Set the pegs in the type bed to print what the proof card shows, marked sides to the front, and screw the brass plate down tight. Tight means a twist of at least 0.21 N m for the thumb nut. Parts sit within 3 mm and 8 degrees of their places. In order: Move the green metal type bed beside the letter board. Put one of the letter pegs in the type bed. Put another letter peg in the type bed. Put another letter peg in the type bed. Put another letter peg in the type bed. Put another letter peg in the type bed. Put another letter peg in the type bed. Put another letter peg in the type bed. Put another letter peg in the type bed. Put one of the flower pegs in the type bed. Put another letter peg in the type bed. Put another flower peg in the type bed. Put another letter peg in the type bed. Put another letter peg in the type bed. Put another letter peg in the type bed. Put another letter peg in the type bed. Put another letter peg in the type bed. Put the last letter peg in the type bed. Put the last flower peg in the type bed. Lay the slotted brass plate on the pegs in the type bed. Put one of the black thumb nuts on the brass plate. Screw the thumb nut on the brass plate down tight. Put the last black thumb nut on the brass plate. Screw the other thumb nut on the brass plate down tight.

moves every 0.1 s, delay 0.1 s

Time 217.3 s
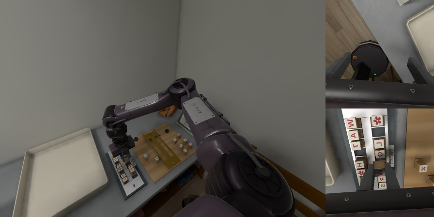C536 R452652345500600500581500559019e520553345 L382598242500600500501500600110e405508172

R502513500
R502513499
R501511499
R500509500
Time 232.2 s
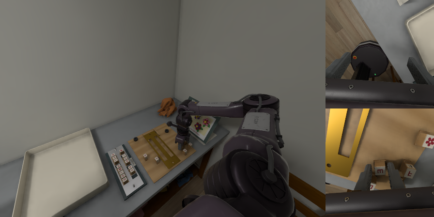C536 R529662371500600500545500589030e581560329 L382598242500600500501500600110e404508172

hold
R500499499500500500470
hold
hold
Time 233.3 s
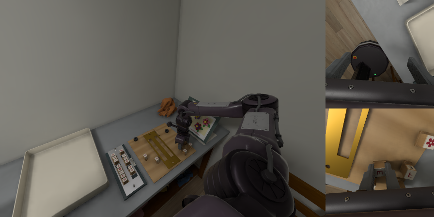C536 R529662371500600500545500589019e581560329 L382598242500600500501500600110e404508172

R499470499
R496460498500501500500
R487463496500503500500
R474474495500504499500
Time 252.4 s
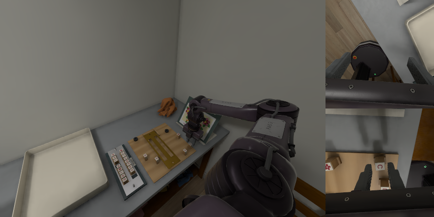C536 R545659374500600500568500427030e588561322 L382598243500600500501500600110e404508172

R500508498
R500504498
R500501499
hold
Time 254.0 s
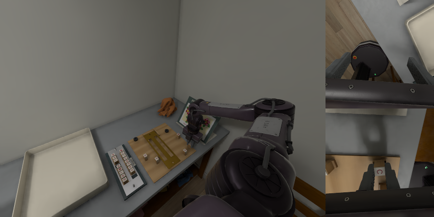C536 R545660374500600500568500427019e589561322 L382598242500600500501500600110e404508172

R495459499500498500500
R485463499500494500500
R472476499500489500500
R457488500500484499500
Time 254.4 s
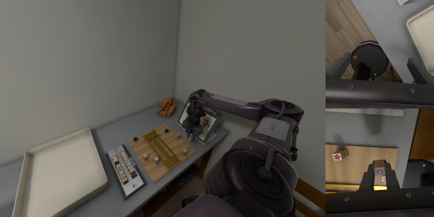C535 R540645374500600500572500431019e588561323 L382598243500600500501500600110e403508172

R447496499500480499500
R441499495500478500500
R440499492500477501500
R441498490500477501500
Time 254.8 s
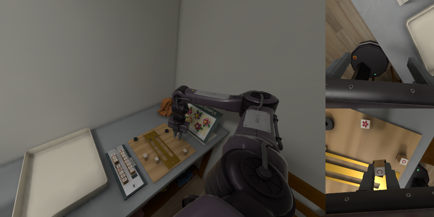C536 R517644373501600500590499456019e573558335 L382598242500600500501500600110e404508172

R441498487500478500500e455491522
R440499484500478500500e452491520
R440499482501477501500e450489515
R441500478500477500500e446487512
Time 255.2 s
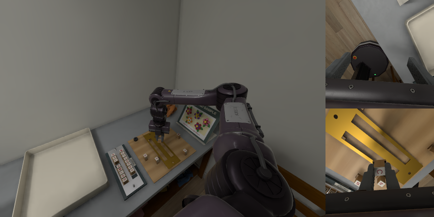C536 R490644368500600500599500490019e553554343 L382598242500600500501500600110e404509172

R442497477500477500500e447488508
R443498473500478501500e447492504
R445500471500478501500e446495499
R446500469500477500500
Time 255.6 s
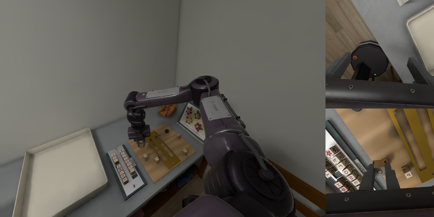C536 R465644358500600500597500524019e530550345 L382598242500600500501500600110e404509172

R449502468500478500500
R456509469500481501500
R466515474500485501500
R479513483500491501500
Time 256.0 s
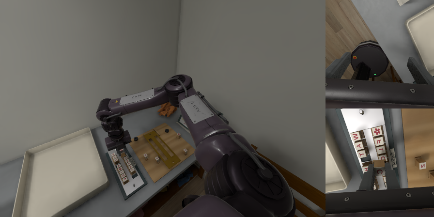C535 R444646345500600500585500553019e511551342 L382597242500600500501500600110e405508172

R491509492500495501500
R498504497
hold
hold
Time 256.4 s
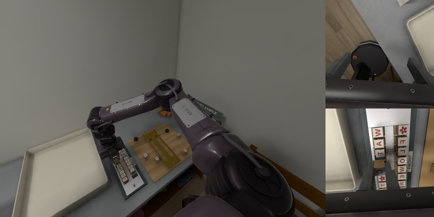C536 R439650342500600500581500559019e508552341 L382597242500600500501500600110e405508172

hold
hold
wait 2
R502500501
hold
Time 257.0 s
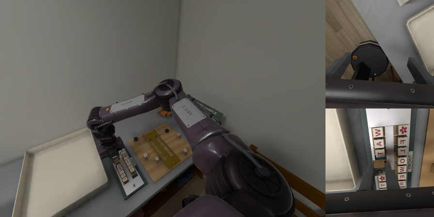C536 R439650342500600500581500559019e508552341 L382597242500600500501500600110e405508172

hold
hold
R502502499
R503505498
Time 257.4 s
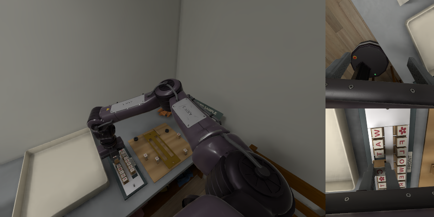C536 R439651342500600500581500559019e508552341 L382597242500600500501500600110e405508172

R502510498
R501513499
R501513500
R501511500
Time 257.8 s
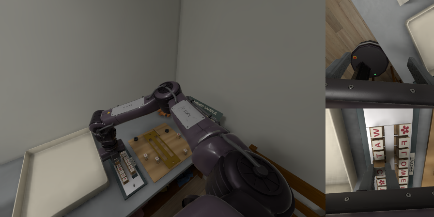C536 R440656342500600500581500559019e508555341 L382597242500600500501500600110e405508172

R501509499
R502507499
R501505499
R501505499
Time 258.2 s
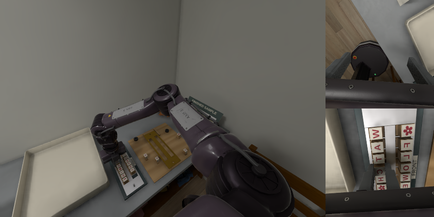C536 R440659342500600500581500559019e507557341 L382597242500600500501500600110e405508172

hold
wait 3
R501499500500500500511
hold
hold
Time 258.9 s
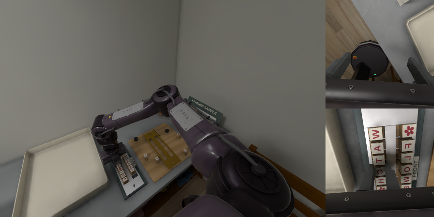C536 R440660342500600500581500559019e507557341 L382597242500600500501500600110e405508172

hold
hold
R502493499
R503485500500501500500
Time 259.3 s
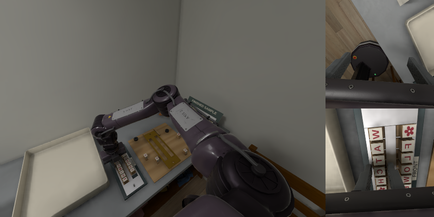C536 R440660342500600500581500559030e507557341 L382597242500600500501500600110e405508172

R507475504500503500500
R514470508500506500500e514482504
R526478516500512500500e524487507
R538490524500517500500
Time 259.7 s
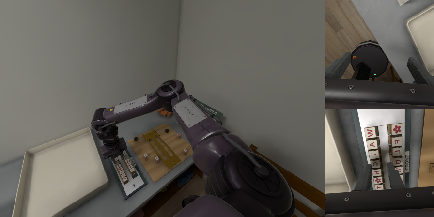C536 R443651344500600500584500555030e512552342 L382598242500600500501500600110e405508172

R546497529500520500500
R550499532500522500500
R551499532500523500500
R552499531500523500500
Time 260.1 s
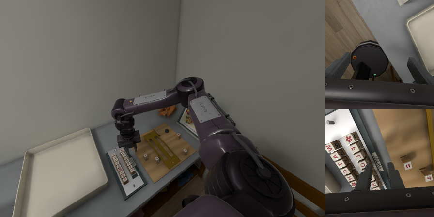C536 R461649356500600500596500528030e530552346 L382598242500600500501500600110e404508172

R551499531500523500500
R551500531500523500500e535500495
R552500530500523499500 Le499500503
R552499530500523499500
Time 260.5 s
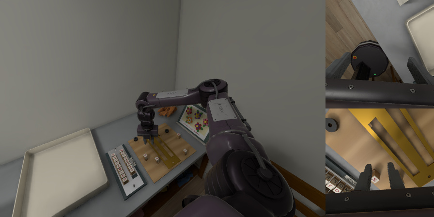C536 R487648371500600500599500488030e552552343 L382597242500600500501500600110e404508172

R552499529500523500500
R552500528500523500500
R551499529500522500500
R550501527500522499500
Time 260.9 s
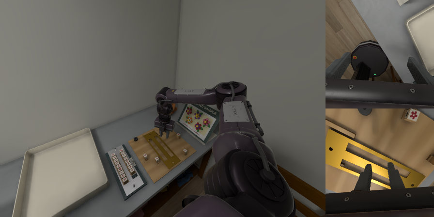C536 R509649384499600500589500455030e564555339 L382598242500600500501500600110e404508172

R544505523501519499500
R534509518501515500500
R521508511501509500500
R511506504500504500500
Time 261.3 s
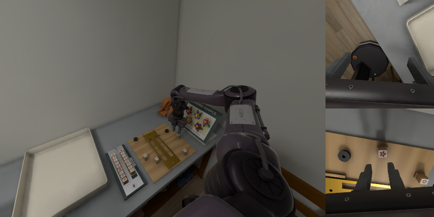C536 R527652394500600500574500433030e568557338 L382598242500600500501500600110e404508172

R503502500500502500500
hold
R500499499
hold
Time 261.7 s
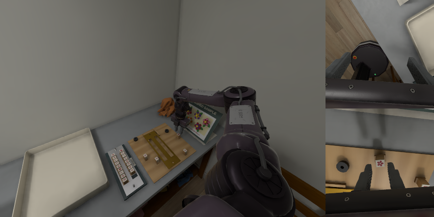C536 R528653395500600500572500431030e568557338 L382598242500600500501500600110e404508172

hold
R500502498
R500506498501501500500
R501510498
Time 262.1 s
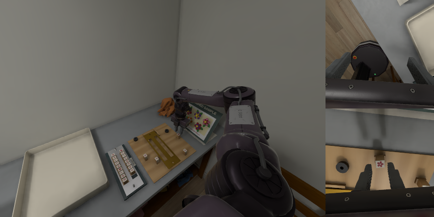C536 R528655395500600500572500431030e568558338 L382598242500600500501500600110e404508172

R501512499500501500500
R500513499
R499512499
R500508498
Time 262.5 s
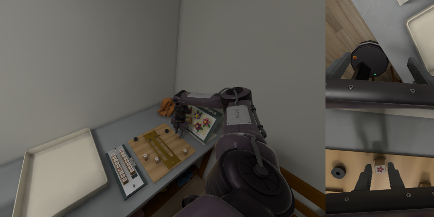C536 R529661395500600500572500430030e566559339 L382598242500600500501500600110e404508172

R501504498
hold
hold
R500499499500500500470
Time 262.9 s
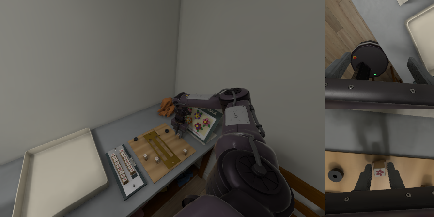C536 R529662395500600500571500430030e565559339 L382598242500600500501500600110e404508172

hold
hold
hold
hold
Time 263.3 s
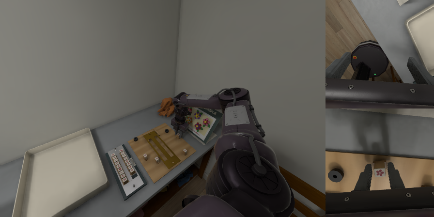C536 R529662395500600500571500430020e565559339 L382598242500600500501500600110e404508172

hold
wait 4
R499498498
hold
hold
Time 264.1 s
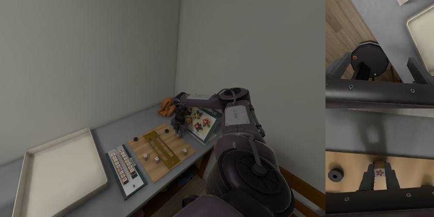C536 R528662395500600500572500430019e565559339 L382598242500600500501500600110e404508172

hold
R500493498
R500484498
R500470497
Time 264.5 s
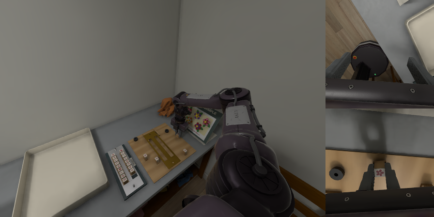C536 R528660394500600500572500430019e566559339 L382598242500600500501500600110e404508172

R497460495500502500500
R491463489500508500500
R483473481500514499500
R473486470500521499500
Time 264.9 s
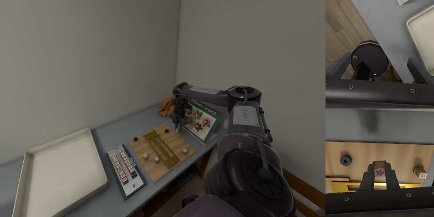C536 R524645390500600500563500422019e571557336 L382598242500600500501500600110e404508172

R465495462500526500500
R462499458500530500500
R460499456499532501500e488496506
R460499455500532501500e483494508 Le499497503
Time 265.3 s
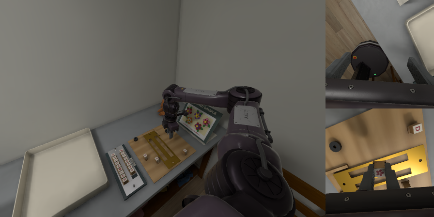C536 R508644373500600500524500403019e569557337 L382598242500600500501500600110e404509172

R460500456500532500500
R460500456499532500500
R460499456499532501500
R460499456500533501500e466497510
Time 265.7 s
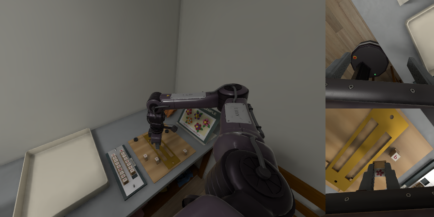C536 R492645357501600500482500402019e562556341 L382599242500600500501500600110e404508172

R460500456500533500500e460490511
R460500457500532500500e455491509
R461503458500530501500e455497506
R468510464500526501500
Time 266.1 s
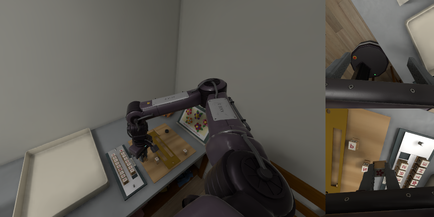C536 R472645336500600501434501425019e541552346 L382598242500600500501500600110e404508172

R475515471500521501500
R485513482499514501500
R493508491499507500500
R498503497500503500500
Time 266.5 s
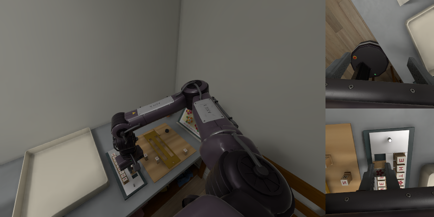C536 R464650328500600500419500441019e531555346 L382598242500600500501500600110e405508172

hold
hold
R501500500
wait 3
R502500501
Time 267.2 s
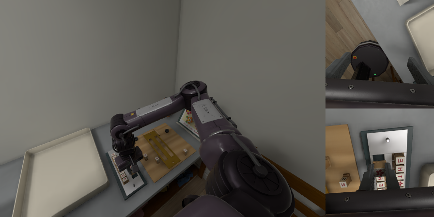C536 R464650328500600500419500442019e530556346 L382598242500600500501500600110e404508172

hold
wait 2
R501499499
R502500498
R502502498
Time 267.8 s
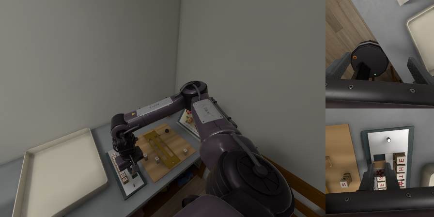C536 R464650328500600500419500442019e531556346 L382598242500600500501500600110e404508172

R502505498
R502509499
R502513499
R501513500
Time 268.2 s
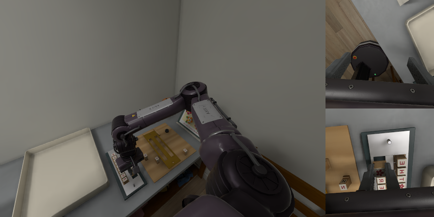C536 R465653328500600500419500442019e531557346 L382598242500600500501500600110e404508172

R500511500
R500509499
R501507499
R501506499
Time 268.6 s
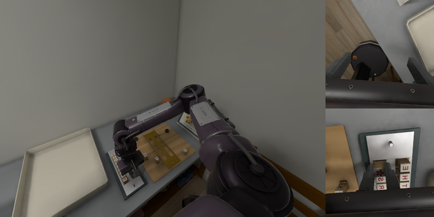C536 R465659328500600500419500442019e529560346 L382598242500600500501500600110e405508172

R501505499
hold
hold
hold
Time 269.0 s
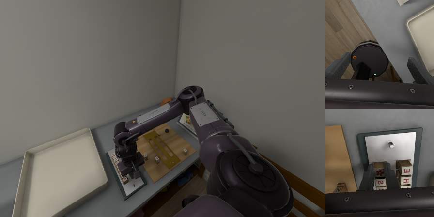C536 R465660328500600500419500442019e529560346 L382598242500600500501500600110e404508172

hold
R501499499500499500511
hold
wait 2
R501498500
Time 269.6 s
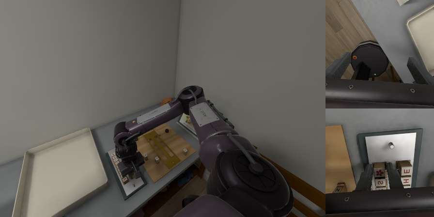C536 R465660328500600500419500441030e529560346 L382598242500600500501500600110e405508172

R501493500e498494500
R502485501500501500540
R506475505500501500540
R513470511500500500540
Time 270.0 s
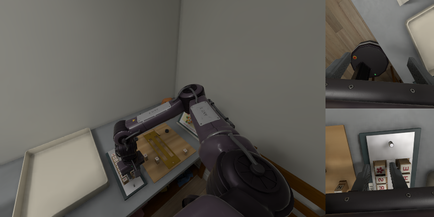C536 R466656328500600500419500441051e532557346 L382598242500600500501500600110e404508172

R524478522500500500540
R535491531500501500533
R543498537500502500500
R547500539e545499491
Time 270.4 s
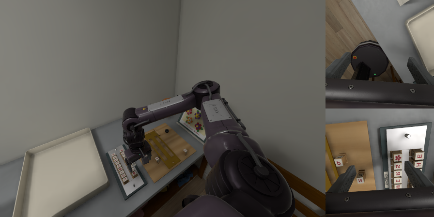C535 R477649339500600500418500442106e549556345 L382598242500600500501500600110e404508172

R548500538500501500500
R547500535500502500500
R543505529
R535510523
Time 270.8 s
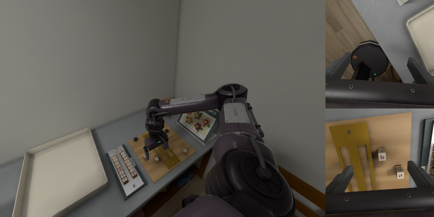C536 R495649353500600500417499444106e564556340 L382598242500600500501500600110e404508172

R522510514
R511506506
R504503501
hold
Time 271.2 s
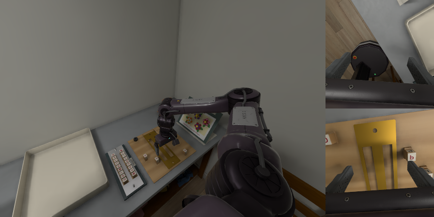C536 R506653361500600500417500444106e570558336 L382598242500600500501500600110e404508172

R500499499500501500500
hold
hold
R498499502
